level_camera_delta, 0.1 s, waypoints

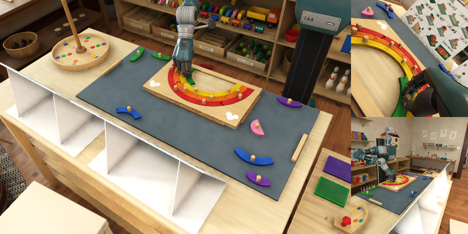R 9 736 940, 3 100 -1, -23 -1 -97, 8, tips 15 36 125, 24 58 126, 6 59 126, -10 41 62, -22 39 56. Base. Camera 780, -4 73 68, 100 6 0

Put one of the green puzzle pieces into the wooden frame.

R500493500500500500506t500496500i500502500m500502500r500500500l500500501 B500500501
